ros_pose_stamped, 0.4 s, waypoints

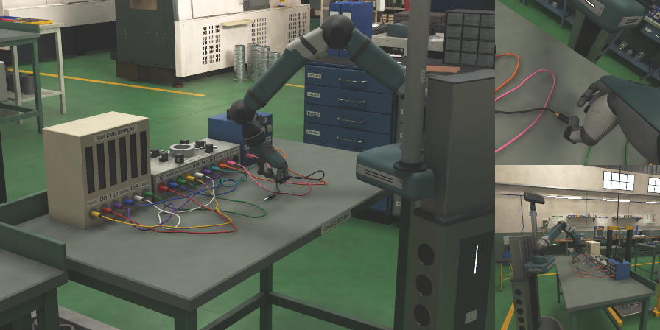R 363 323 59, 32 -14 -94, -89 -38 -25, 12, tips 17 28 106, 17 66 107, 6 44 74. Base. Camera -1464 1603 767, 80 -52 -28, -55 -84 0
pose: {position: {x: 0.3628, y: 0.3228, z: 0.0586}, orientation: {x: -0.813, y: 0.554, z: -0.175, w: 0.035}}
gripper: {position: 0.0122}
thumb: {thumb_x: 0.0171, thumb_y: 0.0278, thumb_z: 0.1058}
index: {index_x: 0.0174, index_y: 0.0664, index_z: 0.1067}
middle: {middle_x: 0.0065, middle_y: 0.0437, middle_z: 0.0736}
base: {forward: 0.0000, left: 0.0000, turn_left: 0.000}

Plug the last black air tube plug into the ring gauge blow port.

pose: {position: {x: 0.3646, y: 0.3220, z: 0.0772}, orientation: {x: -0.635, y: 0.720, z: -0.269, w: 0.077}}
gripper: {position: 0.0142}
thumb: {thumb_x: 0.0171, thumb_y: 0.0265, thumb_z: 0.1067}
index: {index_x: 0.0176, index_y: 0.0675, index_z: 0.1079}
middle: {middle_x: 0.0062, middle_y: 0.0437, middle_z: 0.0745}
